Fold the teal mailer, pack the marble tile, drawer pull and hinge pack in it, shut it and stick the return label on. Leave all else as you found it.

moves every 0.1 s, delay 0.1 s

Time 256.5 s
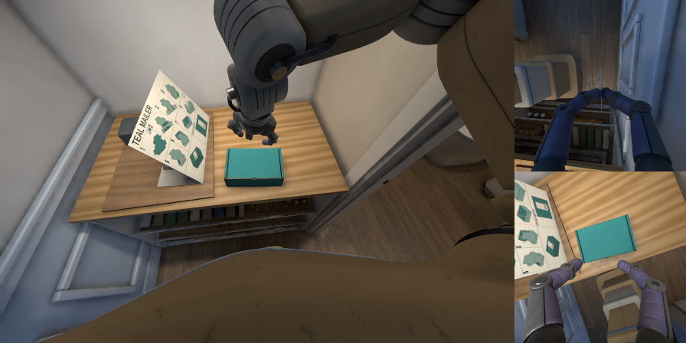C558 R497588332495591542595517474050t500466646i500533647e549509312 L356619188512597481402509482000t500508645i500495645e378510179 E490558

Rt500502500i500498500 L509502549503496505500
R502501501499499500500t500508498i500487497 L511503556504496505500
R505504504498498501500t500503500i500498500e507499502 L513504558504496505500
R508508509497496502500t500509498i500486496e514497503 L515503557504495505500
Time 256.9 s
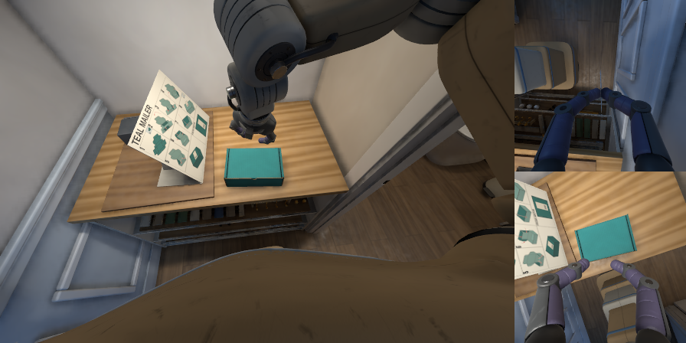C558 R497588333495591542595517475029t500476645i500522646e549509312 L359620207507599485403503477000t500508645i500495645e374513183 E490558

R510511512495495503500t500499501i500501501e519498504 L519502556505493503500
R510513514494494504500t500504499i500492498 L524502553505492501500
R510514514495494504500t500498501i500505502 L528502553504491500500
R510514514496495504500t500499501 L530501551504491499500
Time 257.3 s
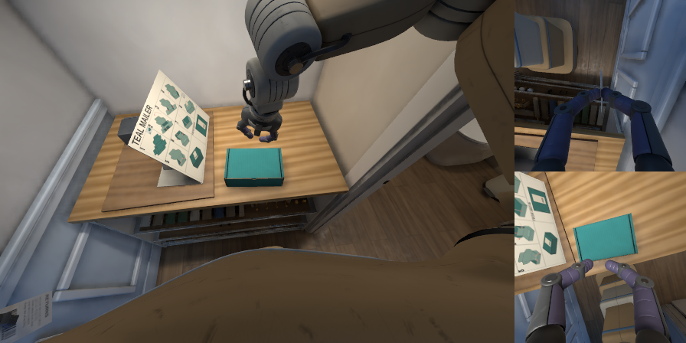C558 R500593338489593535596518480017t500481645i500515645e557509314 L366622231503600491405500469000t500508645i500495645e366521194 E490558

R510515514496495504500 L532500550505490498500
R510515514496495504500 L534500549505489498500
R510514513497495504500 L536500546504489498500
R511515513497495504500 L539499545505489497500
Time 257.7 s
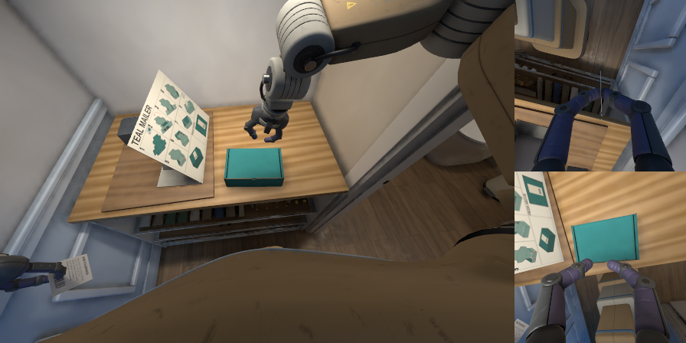C558 R503600343482594528596522486021t500480646i500519646e566515317 L379623253506600498410504456000t500508645i500495645e360532208 E490558

R511515513496495504500 L541497542505489497500
R510515513496495504500 L544497540505488496500e503521547
R510515514497495505500 L546497539505488496500e506515549
R511515514497495505500 L547495539505488495500e509512548
